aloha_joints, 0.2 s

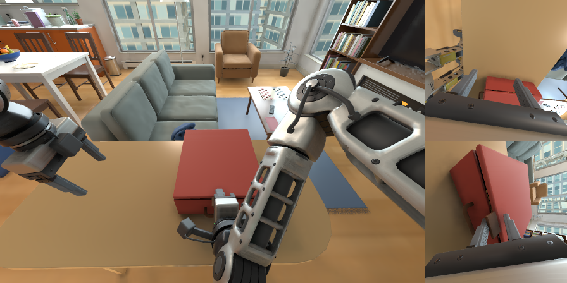R joints 93 -6 -135 133 -154 103 61, 326 -19 118, 82 9 -57, 57 0 82, 33. L joints 77 83 -70 129 97 -86 -43, 335 287 232, 9 -17 -98, 100 1 9, 80. Torso joints 431. Base. Head 0 43. Camera 123 0 530, 73 0 -68, 0 -100 0
[1.349, 1.452, -1.214, 2.258, 1.692, -1.504, -0.759, 0.73, 1.618, -0.103, -2.352, 2.319, -2.689, 1.794, 1.068, 0.30, 0.431, 0.000, 0.000, 0.000, 0.001, 0.751]

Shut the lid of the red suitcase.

[1.349, 1.452, -1.214, 2.258, 1.692, -1.504, -0.759, 0.73, 1.606, -0.109, -2.364, 2.308, -2.700, 1.796, 1.073, 0.30, 0.431, 0.000, 0.000, 0.000, 0.001, 0.752]
